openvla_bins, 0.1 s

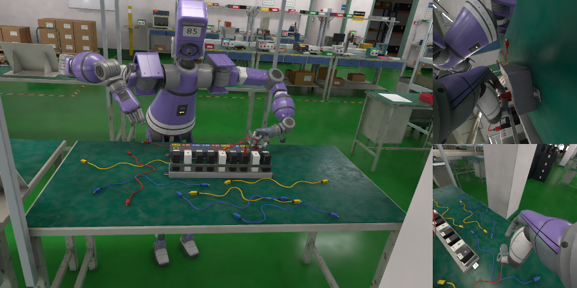R -277 -82 1191, 26 73 63, 46 48 -75, 9, tips 18 30 106, 18 64 108, 6 43 74, -10 40 66. L 190 17 1562, -40 67 -62, 92 27 -29, 2, tips 16 -34 106, 18 -58 108, 6 -44 67, -10 -41 60. Base. Camera 692, 7 -91 -40

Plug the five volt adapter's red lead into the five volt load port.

128 128 128 128 128 128 23 128 128 128 128 128 128 128 128 128 128 128 128 128 128 128 128 128 128 12 128 129 128 128 127 127 128 128 128 128 128 128 128 128 128
